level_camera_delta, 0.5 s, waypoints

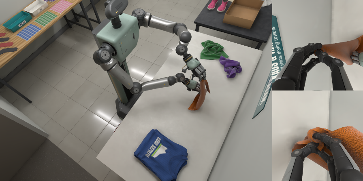R 356 1322 780, 74 65 -20, 58 -75 -31, 2, tips 0 -4 143, 23 -3 143, 0 15 148, -23 -10 141. L 302 1011 696, 53 56 -63, -39 83 41, 0, tips 0 3 143, 23 2 142, 0 -15 150, -23 8 141. Base. Camera 2266, -12 84 53, 99 14 0

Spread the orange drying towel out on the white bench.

R531492551501474490498t500517490i500495497m500481493r500499500 L480506472500499500499t500482488i500500499m500523491r500500499 B500500500
